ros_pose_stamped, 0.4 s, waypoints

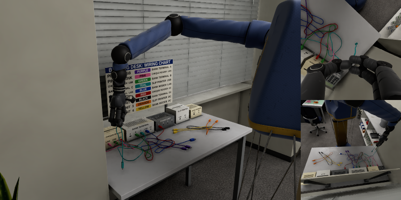R 775 158 249, 6 2 -100, -18 98 1, 0, tips 0 -10 158, 15 5 158, -15 5 160. Camera 117 1081 721, 44 -85 -29, -89 -45 -2
pose: {position: {x: 0.7752, y: 0.1581, z: 0.2494}, orientation: {x: -0.092, y: 0.995, z: 0.005, w: 0.029}}
gripper: {position: 0.0000}
thumb: {thumb_x: 0.0000, thumb_y: -0.0102, thumb_z: 0.1583}
index: {index_x: 0.0152, index_y: 0.0045, index_z: 0.1582}
middle: {middle_x: -0.0152, middle_y: 0.0051, middle_z: 0.1604}

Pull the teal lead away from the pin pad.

pose: {position: {x: 0.7584, y: 0.1572, z: 0.2835}, orientation: {x: -0.124, y: 0.992, z: 0.004, w: 0.026}}
thumb: {thumb_x: 0.0000, thumb_y: -0.0064, thumb_z: 0.1556}
index: {index_x: 0.0152, index_y: 0.0036, index_z: 0.1576}
middle: {middle_x: -0.0152, middle_y: 0.0002, middle_z: 0.1578}
